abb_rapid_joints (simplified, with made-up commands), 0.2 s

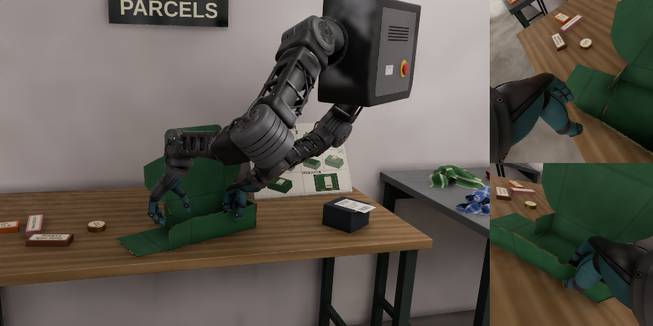R joints 26 -1 -92 84 -14 -81 109, 318 177 59, 7 23 -97, 98 -18 3, 21, tips 15 29 124, 21 65 125, 4 64 126, -12 65 122. L joints -28 54 0 118 35 -64 71, 363 380 116, -14 -37 -92, -72 -60 35, 57, tips 15 -11 124, 21 -83 125, 4 -83 126, -12 -83 122. Torso joints 498. Base. Camera -553 1281 597, 58 -78 -25, -80 -60 3
T_ROB_R: MoveAbsJ [26.3,-1.1,-91.8,84.1,-14.3,-81.4,109.2], v10, fine, tool0;
T_ROB_R: g_MoveTo 21.0;
T_ROB_R: Set_thumb [15.2,28.6,124.5];
T_ROB_R: Set_index [21.2,64.8,125.3];
T_ROB_R: Set_middle [4.1,64.4,125.5];
T_ROB_R: Set_ring [-12.1,65.2,121.6];
T_ROB_L: MoveAbsJ [-27.7,54.5,-0.2,117.7,35.1,-64.1,71.4], v10, fine, tool0;
T_ROB_L: g_MoveTo 56.9;
T_ROB_L: Set_thumb [14.9,-11.1,124.3];
T_ROB_L: Set_index [21.0,-82.5,125.4];
T_ROB_L: Set_middle [4.4,-83.5,125.6];
T_ROB_L: Set_ring [-12.2,-83.4,121.7];
Set_torso [498.2];
Set_base [0.0,0.0,0.0];

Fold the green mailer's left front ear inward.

T_ROB_R: MoveAbsJ [26.3,-1.0,-91.8,84.2,-14.3,-81.4,109.1], v10, fine, tool0;
T_ROB_R: g_MoveTo 11.3;
T_ROB_R: Set_thumb [15.2,33.6,124.5];
T_ROB_R: Set_index [21.2,59.8,125.3];
T_ROB_R: Set_middle [4.1,59.4,125.5];
T_ROB_R: Set_ring [-12.1,60.2,121.6];
T_ROB_L: MoveAbsJ [-27.7,54.5,-0.2,117.7,35.1,-64.1,71.3], v10, fine, tool0;
T_ROB_L: g_MoveTo 57.2;
T_ROB_L: Set_thumb [15.0,-10.7,124.3];
T_ROB_L: Set_index [20.9,-82.7,125.4];
T_ROB_L: Set_middle [4.4,-83.3,125.5];
T_ROB_L: Set_ring [-12.2,-83.2,121.6];
Set_base [0.0,-0.1,0.0];
